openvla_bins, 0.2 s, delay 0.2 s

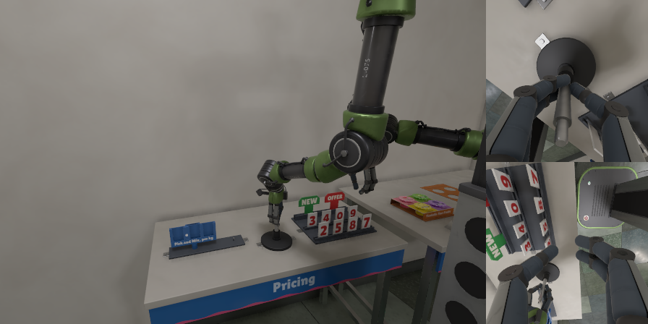R 427 94 884, 3 96 27, 26 26 -93, 23, tips 0 -21 145, 12 19 147, -12 19 147. L 136 239 985, 2 97 26, 48 -24 84, 3, tips 0 11 144, 12 -4 146, -12 -13 146. Base. Camera 1337, -3 -96 -27

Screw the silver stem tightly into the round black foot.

128 128 128 128 128 128 47 128 128 128 128 128 128 128 128 128 128 128 127 130 214 152 0 128 126 127 128 129 128 128 130 127 128 128 128
